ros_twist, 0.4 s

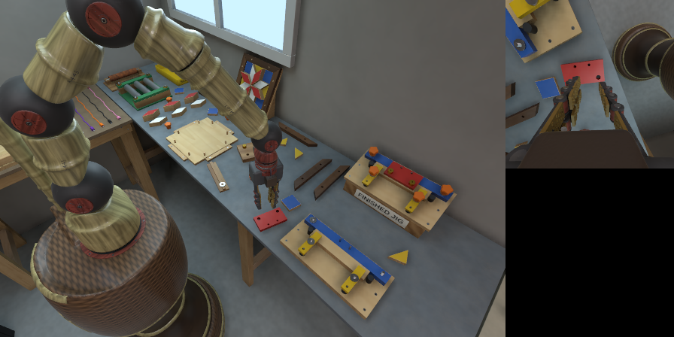R 429 -250 106, 1 -1 -100, -89 46 -1, 34. Base. Camera 3 -594 820, 51 48 -71, 68 -74 -1

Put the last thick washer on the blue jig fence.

twist: {linear: {x: 0.004, y: 0.234, z: 0.002}, angular: {x: 0.00, y: 0.02, z: 0.12}}
gripper: {position: 0.034}
cmd_vel: {linear: {x: 0.000, y: 0.000}, angular: {z: 0.000}}
